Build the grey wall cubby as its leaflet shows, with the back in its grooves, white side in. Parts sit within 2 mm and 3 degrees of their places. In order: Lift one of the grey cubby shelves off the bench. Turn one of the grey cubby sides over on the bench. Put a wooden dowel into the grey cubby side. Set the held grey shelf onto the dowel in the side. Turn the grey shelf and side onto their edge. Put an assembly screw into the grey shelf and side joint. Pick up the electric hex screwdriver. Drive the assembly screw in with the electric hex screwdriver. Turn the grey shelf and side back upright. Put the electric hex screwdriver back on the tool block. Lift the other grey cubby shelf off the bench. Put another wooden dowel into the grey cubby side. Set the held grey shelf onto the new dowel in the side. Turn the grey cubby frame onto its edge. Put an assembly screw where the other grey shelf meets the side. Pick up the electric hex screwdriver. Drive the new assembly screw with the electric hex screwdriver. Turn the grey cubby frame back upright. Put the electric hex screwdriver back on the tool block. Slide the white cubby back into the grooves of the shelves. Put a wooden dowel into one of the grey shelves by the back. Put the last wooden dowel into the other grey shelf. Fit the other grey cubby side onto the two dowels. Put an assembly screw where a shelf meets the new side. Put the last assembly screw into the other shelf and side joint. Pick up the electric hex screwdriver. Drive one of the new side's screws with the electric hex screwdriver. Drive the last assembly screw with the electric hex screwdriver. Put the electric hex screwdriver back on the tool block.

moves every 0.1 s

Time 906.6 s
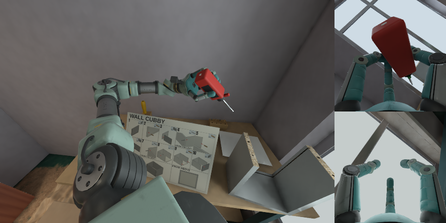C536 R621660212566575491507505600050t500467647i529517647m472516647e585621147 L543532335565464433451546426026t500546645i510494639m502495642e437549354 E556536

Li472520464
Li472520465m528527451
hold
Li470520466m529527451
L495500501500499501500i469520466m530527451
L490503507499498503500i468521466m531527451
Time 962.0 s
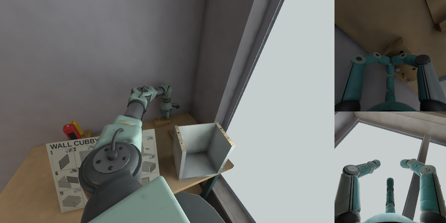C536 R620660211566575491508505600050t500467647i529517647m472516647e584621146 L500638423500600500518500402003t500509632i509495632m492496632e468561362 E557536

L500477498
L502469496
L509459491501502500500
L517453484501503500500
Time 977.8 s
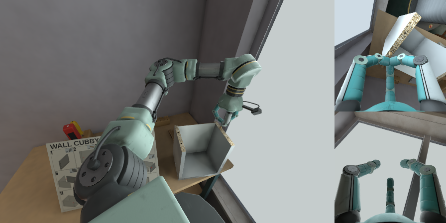C536 R620660211566575491508505600050t500467647i529517647m472516647e584621147 L564581341500600500466500406000t500507633i506496634m493496633e496531358 E557536

Lt500490492i486509487m514508488
Lt500479480i474516468m526515469
Lt500476477i471517463m529517464
L498497499t500479480i473516467m527515468
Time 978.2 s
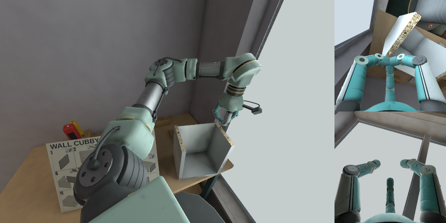C536 R620660211566575491508505600050t500467647i529517647m472516647e584621147 L564581341500600500466500406000t500505632i505496633m494496632e496530357 E557536

L494492501501499500500t500486486i480512477m520511478
L488486504502497499500t500501495i496502492m505502492
L477479513504493499500t500512500i508495500m493495500
L466476523505489497500t500512501i510493501m491494501e465494505
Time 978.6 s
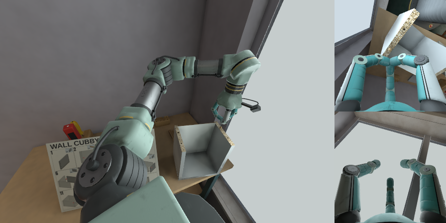C536 R620660211566575491508505600050t500467647i529517647m472516647e584621147 L562578342500600502469502405000t500508629i506496630m493496630e494529358 E557536

L457482537505487496500t500510503m491494503e452501507
L452492547504486495500m495497502
L451506555503486494500t500501501i502500501
L451517558501487494500t500499500i500501500
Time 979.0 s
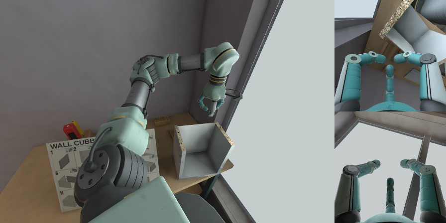C536 R620660211566575491508505600050t500467647i529517647m472516647e584622147 L551574353504600506480507402019t500518632i514490633m486491633e478530360 E557536

L452526559500488495500m500501500
L453533559499489496500
L453537558499490498500t500499500i499501500m501501500
L453540556498491499500
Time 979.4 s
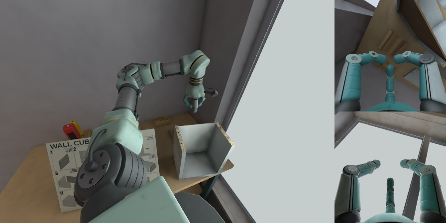C536 R620659211566575491508505600050t500467647i529517647m472516647e584621146 L536583373509599506495507400017t500517632i514491633m486492633e462538361 E557536

L452542555498492500500t500499500i499501500
L451544553498492500500
L450545550498491501500i500501500
L449545548498490502500
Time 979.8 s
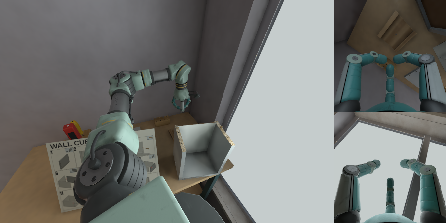C536 R620659211566575491508505600050t500467647i529517647m472516647e584621146 L521597390508600504503504400015t500516632i513492633m486492633e452545359 E557536

L449546545498490503500
L448546543498490503500
L448546541498489503500
L447545539498488503500
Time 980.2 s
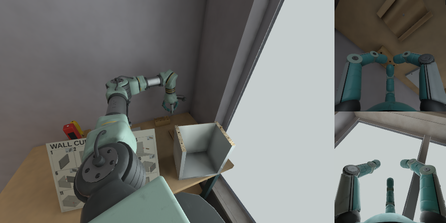C536 R620659211566575491508505600050t500467647i529517647m472516647e584621146 L506611403505600502514501401015t500516632i514492633m486492633e448550358 E557536

L448543536499487504500
L451540532499488504500
L460532526499490503500
L470524518500492502500
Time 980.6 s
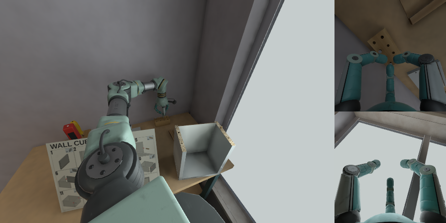C536 R621659211566575491508505600050t500467647i529517647m472516647e584621146 L491624414501600500526500403015t500516632i514492633m486492633e448553358 E557536

L482513511
L490506505
hold
hold
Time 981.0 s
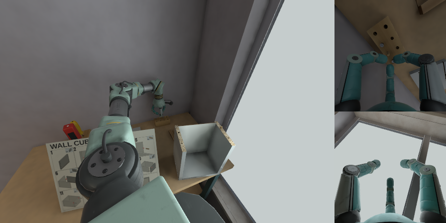C536 R621659211566575491508505600050t500467647i529517647m472516647e584621146 L487628417500600500530500405015t500516632i514492633m486492633e449555359 E557536

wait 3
L500498498
L500497497
hold
hold
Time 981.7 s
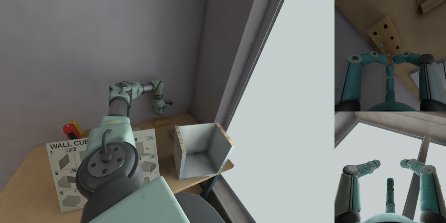C536 R620659211566575491508505600050t500467647i529517647m472516647e584621146 L486628417500600501530500405015t500516632i514492633m486492633e448555359 E557536

L500498498
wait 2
L500504501
L499510503
L498516504499499500500
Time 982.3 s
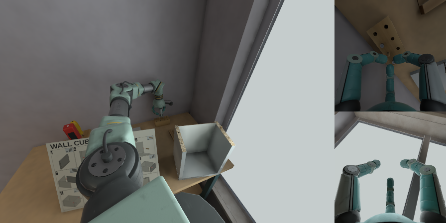C536 R621659211566575491508505600050t500467647i529517647m472516647e584621146 L487630417500600500530500405015t500516632i514492633m486492633e449555359 E557536

L497520504
L498519503
L499518501
L499513500
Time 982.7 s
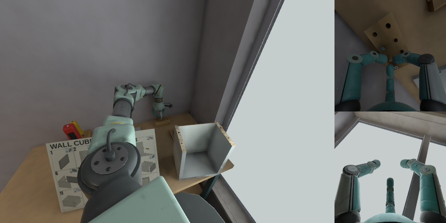C536 R620659211566575491508505600050t500467647i529517647m472516647e584621146 L486636419500600499531499405015t500516632i514492633m486492633e452557359 E557536

L500510499
hold
hold
hold
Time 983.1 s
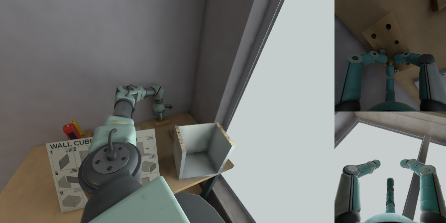C536 R620659211566575491508505600050t500467647i529517647m472516647e584621146 L486638419500600499531499405015t500516632i514492633m486492633e453559360 E557536

hold
Lt500496500i496502500m504502500
Lm504503500
Lt500496500i495503500m505503500
Lt500496501i495503500m505503500
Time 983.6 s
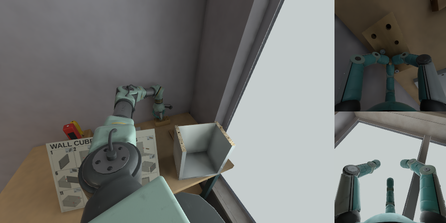C536 R620659211566575491508505600050t500467647i529517647m472516647e584621146 L486639419500600499531499405008t500512632i510494633m490494633e453559360 E557536

Lt500496501i495503500m505503500
Lt500500499i499501499m501501499
Lt500498496i495503495m505503495
Lt500495494i491505491m509505491
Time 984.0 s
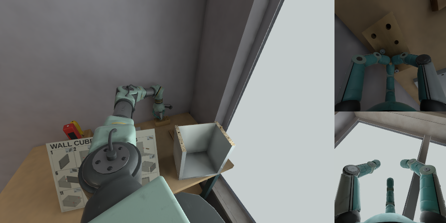C536 R620659211566575491508505600050t500467647i529517647m472516647e584621146 L486638419500600500531499405004t500511632i508496632m492496633e453559360 E557536

L500499498t500492494i489506491m511506491
Lt500493496i490505493m510505493
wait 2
L500497498
L500495498
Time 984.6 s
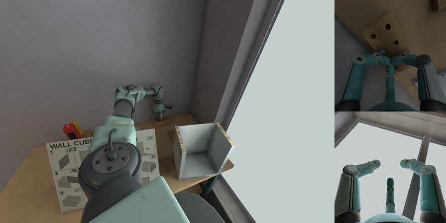C536 R620659211566575491508505600050t500467647i529517647m472516647e584621146 L486639419500600500531500405003t500510631i508495632m492495632e453559360 E557536

L500490498
L500485498
L500476498500500501500
L501467495
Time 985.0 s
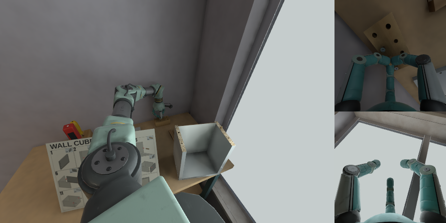C536 R620659211566575491508505600050t500467647i529517647m472516647e584621146 L486635419500600500531500405003t500510631i508496632m492495632e452557359 E557536

L506457488501500502500
L510450479502500503500
L516445468502499504500
L520443459503498505500
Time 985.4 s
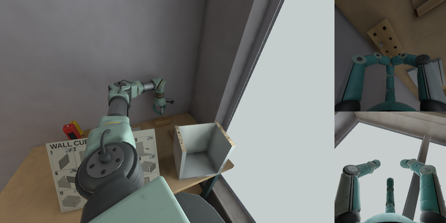C536 R621659211566575491508505600050t500467647i529517647m472516647e584621146 L488622414498600501531502405003t500510631i508496632m492495632e447553358 E557536

L523443451503497504500
L523444447503497503500
L523445443503497501500
L523446441503497500500
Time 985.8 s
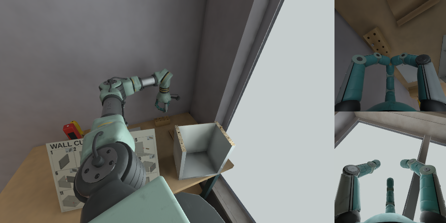C536 R620659211566575491508505600050t500467647i529517647m472516647e584621146 L495606400494600504534506406003t500510631i508496632m492495632e441550356 E557536

L523447438504497499500
L522448436503497498500
L522450434503498497500e502486499
L521452431502499497500
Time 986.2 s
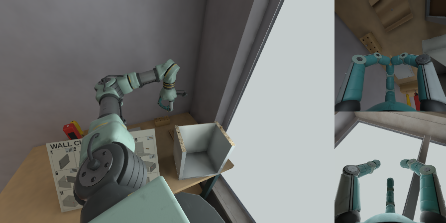C536 R621659211566575491508505600050t500467647i529517647m472516647e584621147 L502591382496600508537509407003t500510631i508496632m492495632e439548355 E557536

L521455429501500497500
L520459426500501498500
L520465425498502498500
L518472424497503499500
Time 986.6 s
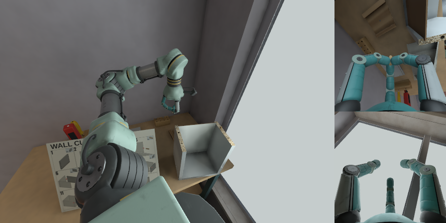C536 R621660211566575491508505600050t500467647i529517647m472516647e584621147 L509578361499599510536510407003t500510631i508496632m492495632e443542356 E557536

L515483426494504499500i491506493m510506492
L512496430492505500500
L508510443491505500500
L504520459492504500500
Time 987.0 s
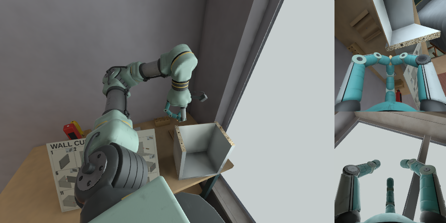C536 R620660211566575491508505600050t500467647i529517647m472516647e584621147 L513575340500600505533505406003t500510631i508496632m492495632e450539358 E557536

L502523475
L500520487
L500513494
L500506497499500500500
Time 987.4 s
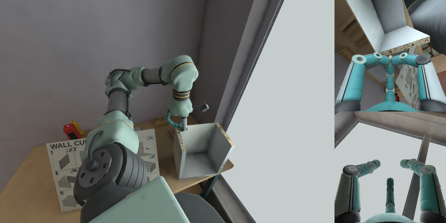C536 R620660211566575491508505600050t500467647i529517647m472516647e584621147 L513582334500600500531500405003t500510631i508496632m492495632e451542359 E557536

hold
hold
hold
L500502499501500499500
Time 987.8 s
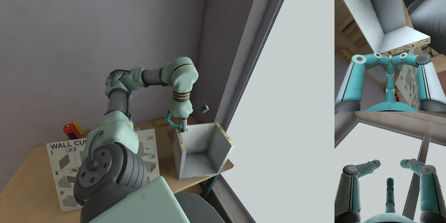C536 R620660211566575491508505600050t500467647i529517647m472516647e584621147 L513583334500600500531500405003t500510631i508496632m492495632e451542359 E557536

L500504499502500498500
L501506499502500497500
L501506499503500496500
hold
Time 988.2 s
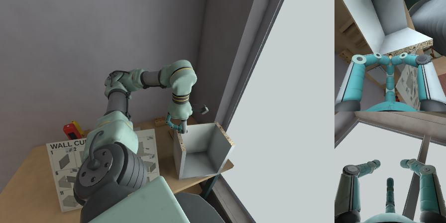C536 R620660211566575491508505600050t500467647i529517647m472516647e584621147 L514585334503600502531501405003t500510631i508496632m492495632e450543359 E557536

L500502499
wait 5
L499499499
L499500499
L499501499
